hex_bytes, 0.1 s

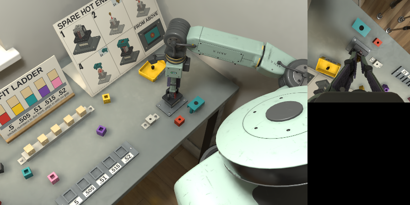R 68 1007 762, 0 100 0, -14 0 -99, 10. Base. Camera 1919, 0 82 57, 100 0 0

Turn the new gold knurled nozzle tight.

800800800801800AE3FFD800800800
